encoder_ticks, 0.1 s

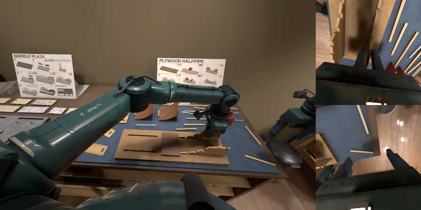R joints 101 64 -106 94 -86 85 16, 470 -378 1012, -1 -1 -100, 21 -98 1, 96. L joints 85 -11 -98 58 90 -81 -9, 469 -122 940, -1 0 -100, 98 20 -1, 18. Torso joints 449. Base. Head 15 41. Camera 111 21 1385, 73 19 -66, 25 -97 0
3199,2781,848,3115,1070,3015,2235,96,3011,1921,933,2710,3067,1123,1947,18,449,0,0,2048,2214,2520

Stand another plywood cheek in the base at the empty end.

3199,2781,848,3115,1069,3015,2236,96,3022,1924,942,2717,3071,1112,1949,23,449,0,0,2048,2214,2520
